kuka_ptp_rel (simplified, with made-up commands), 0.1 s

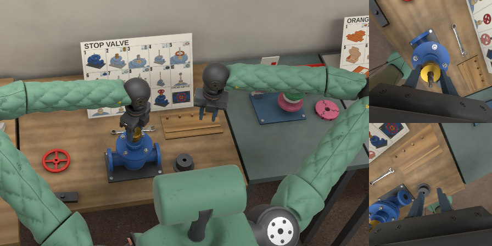R joints 123 58 -114 130 -75 82 90, 579 -238 992, 0 0 -100, -38 -93 0, 33. L joints 116 33 -107 125 -74 77 -52, 577 22 982, 0 0 -100, 66 -75 0, 45. Torso joints 553. Base. Camera -459 309 2437, 56 -25 -79, -29 -95 10

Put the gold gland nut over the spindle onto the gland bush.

R: PTP_REL {A1 -0.09, A2 0.01, A3 -0.06, A4 0.04, A5 -0.13, A6 -0.09, A7 0.03}
L: PTP_REL {A1 -0.87, A2 0.20, A3 0.78, A4 0.08, A5 -0.54, A6 0.57, A7 -11.32}
L: GRIP(39.3)
SET_torso({t1 1.3})
